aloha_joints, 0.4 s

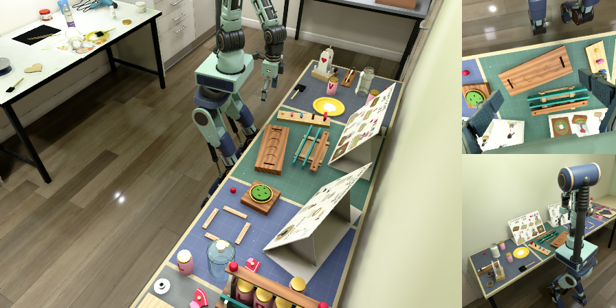R joints 43 1 7 131 0 49 -36, 292 -191 282, 0 0 -100, 0 100 0, 138. Torso joints 384. Base. Camera 602 -1408 1141, -27 66 -70, 93 38 1
[0.751, 0.014, 0.117, 2.280, -0.001, 0.847, -0.633, 1.00, 0.384, 0.000, 0.000, 0.000]

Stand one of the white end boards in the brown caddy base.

[0.751, 0.014, 0.117, 2.280, -0.002, 0.847, -0.633, 1.00, 0.384, 0.028, 0.060, -0.047]
